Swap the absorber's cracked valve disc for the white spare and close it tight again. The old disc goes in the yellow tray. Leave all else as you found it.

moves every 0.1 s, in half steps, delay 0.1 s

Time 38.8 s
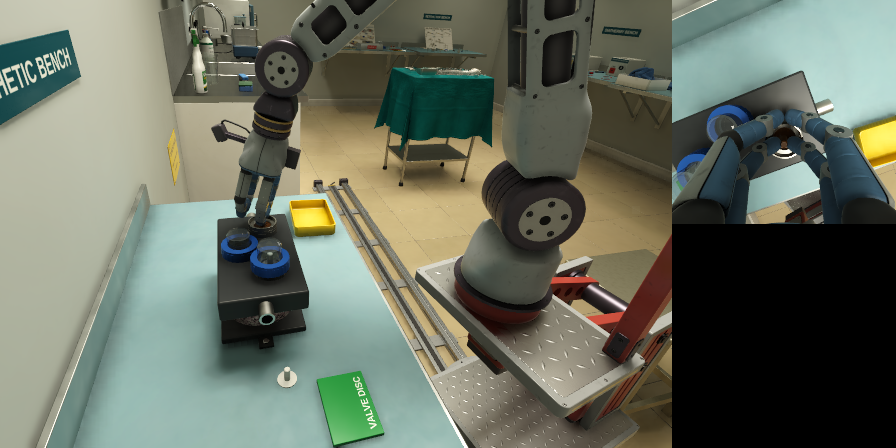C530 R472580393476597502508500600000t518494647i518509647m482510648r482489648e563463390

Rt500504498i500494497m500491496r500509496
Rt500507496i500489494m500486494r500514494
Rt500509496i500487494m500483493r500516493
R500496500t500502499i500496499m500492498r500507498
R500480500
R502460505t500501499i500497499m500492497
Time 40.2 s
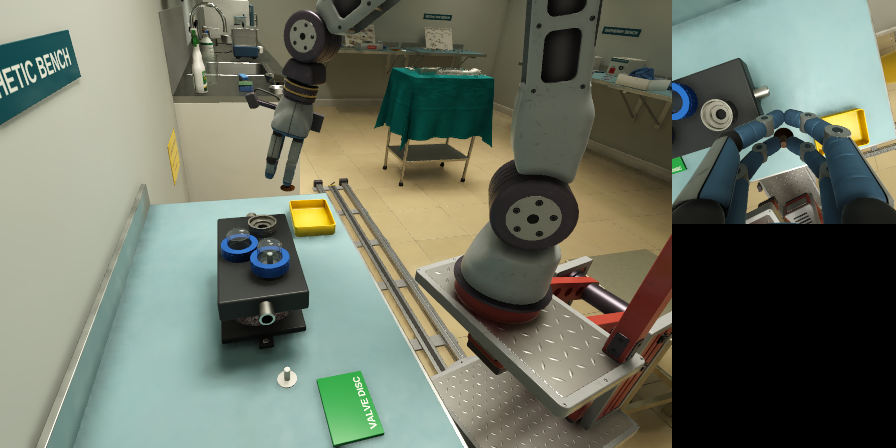C530 R481574421476597499501501600000t518494646i518507646m482509648r482489648e571461394

R531552592502492501500
R530556590502492501500t500503499
R530562585501492498500i500496498
R527568582501494498500
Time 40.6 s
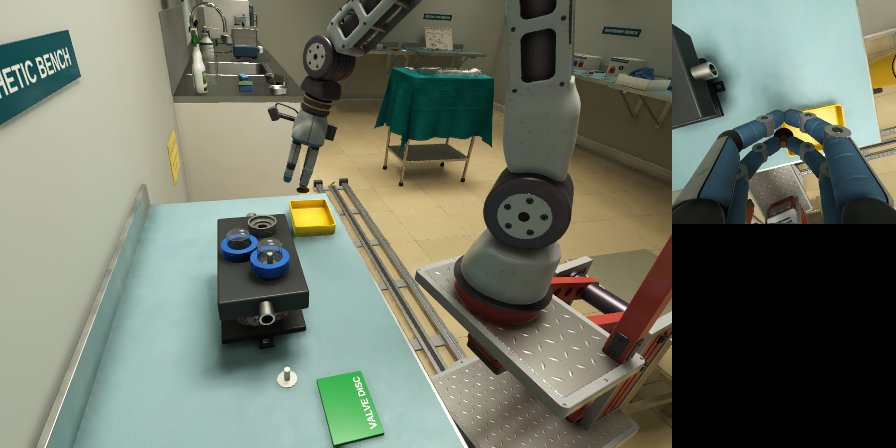C530 R487585441475597498495500600000t518494646i518507646m482509648r482489648e565463402

R523574571502494501500
R520574559502494501500i500497499
R514562537
R505544518
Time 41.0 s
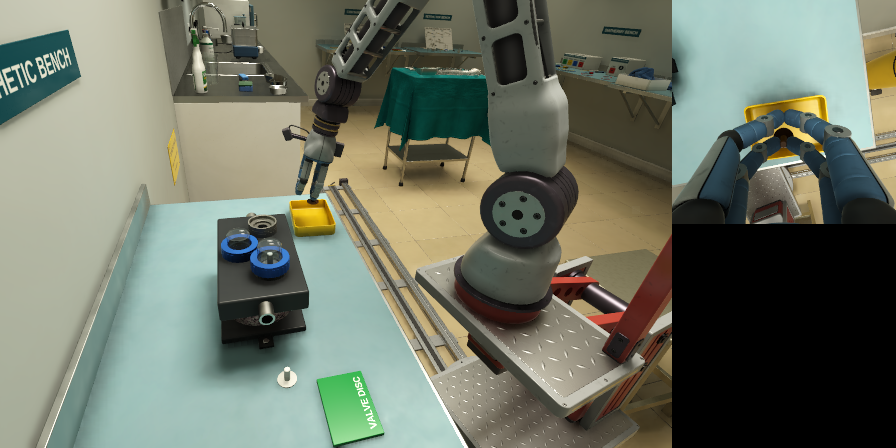C530 R491600455476597497491500600000t518494646i518507646m482509648r482489648e557468415

R502522505
Rt500502499
R500500500
hold
hold
